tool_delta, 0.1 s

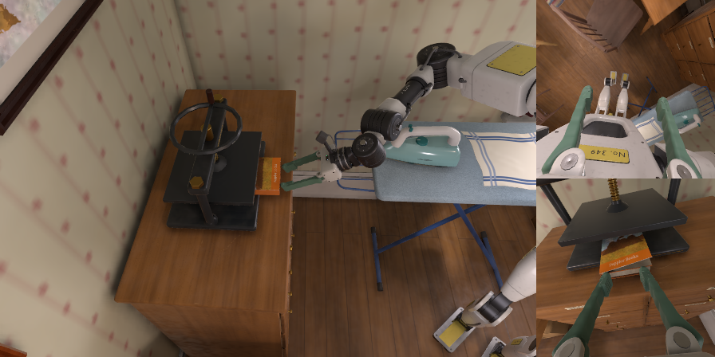R 16 827 642, -86 50 7, 9 0 100, 55. L 588 498 208, 0 100 0, -65 0 76, 124. Camera 877, -4 79 61, 100 5 0

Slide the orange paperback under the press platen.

R513499523 L500500500
